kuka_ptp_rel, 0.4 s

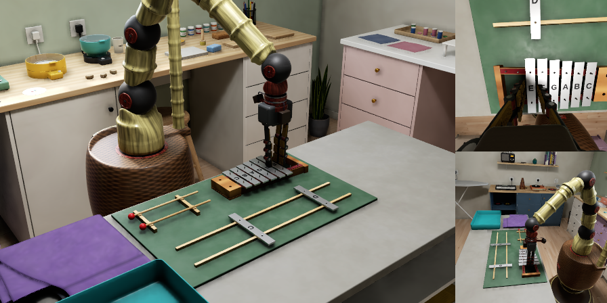R joints -20 11 13 105 1 51 20, 518 185 60, 0 1 -100, 0 -100 -1, 28. Torso joints 30. Base. Camera 1610 -793 789, -72 54 -44, 60 80 -1

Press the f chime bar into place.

PTP_REL {A1 0.48, A2 0.29, A3 -0.78, A4 -1.64, A5 -0.58, A6 0.70, A7 -0.12}
GRIP(34.2)
